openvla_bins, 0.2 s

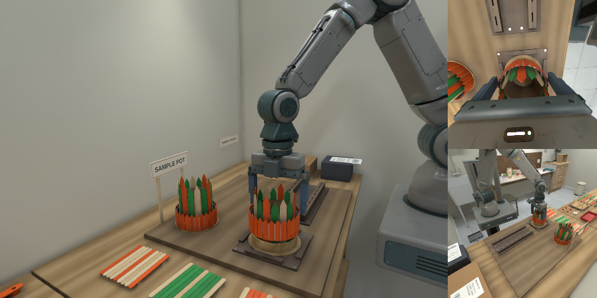R 125 127 601, 4 97 22, 86 8 -51, 108. Camera 363, -4 -98 -21

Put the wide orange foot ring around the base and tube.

128 130 128 128 128 128 239
